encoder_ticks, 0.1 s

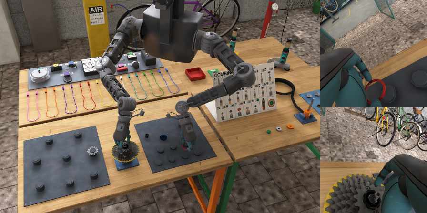R joints 67 10 -72 65 36 -67 57, 689 11 116, 0 7 -100, 100 1 0, 41, tips 15 8 118, 16 84 119, 6 44 64, -10 43 57. L joints 89 52 -118 111 41 -79 120, 527 291 64, 4 0 -100, -71 -71 -3, 23, tips 16 -20 107, 17 -72 108, 6 -45 63, -10 -42 56. Torso joints 382. Base. Camera 1618 552 1303, -71 -27 -65, -37 93 2
2811,2158,1224,2784,2457,1288,2702,41,15,8,118,16,84,119,6,44,64,-10,43,57,3064,2643,711,3313,2512,1152,3409,23,16,-20,107,17,-72,108,6,-45,63,-10,-42,56,382,0,0,2048

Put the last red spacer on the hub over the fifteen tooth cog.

2821,2160,1229,2791,2465,1276,2698,41,14,8,118,16,84,119,6,44,67,-10,41,60,3083,2580,725,3290,2517,1173,3366,8,16,-27,105,17,-65,105,6,-45,63,-10,-41,57,380,0,0,2048
